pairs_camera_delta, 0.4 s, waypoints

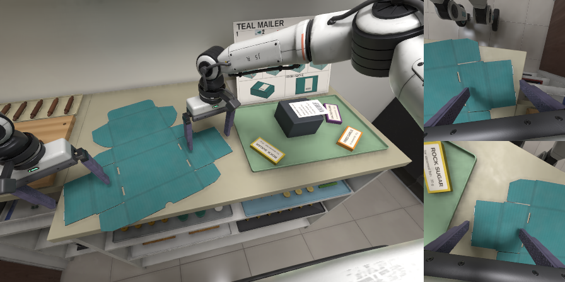R -9 -9 623, -5 66 75, -88 33 -35, 128. L -357 134 503, 5 62 78, -88 40 -26, 128. Base. Head -12 50. Camera 1345, 0 -64 -77

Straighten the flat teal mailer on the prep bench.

R: position x=-7 y=+13 z=+10 | L: position x=+9 y=+5 z=+17 | base forward=+0 left=+0 turn_left=+0.0 | head pan=+0.1 tilt=-0.1
